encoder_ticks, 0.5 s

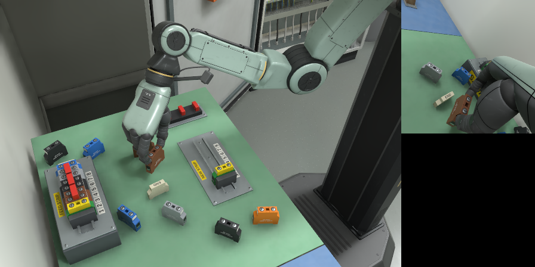R joints 19 24 94 27 -91 -43, 667 -93 115, 1 -1 -100, 86 51 0, 21, tips 19 28 148, 20 85 150, 8 52 79, -13 49 71. Torso joints 714. Base. Camera 867 487 794, -34 -61 -72, -87 49 0
2265,2316,3117,2354,1014,1557,21,19,28,148,20,85,150,8,52,79,-13,49,71,714,0,0,2048

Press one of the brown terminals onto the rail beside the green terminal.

2194,2136,3399,2190,1007,1846,7,22,54,141,23,60,143,8,53,76,-13,51,68,714,0,0,2048
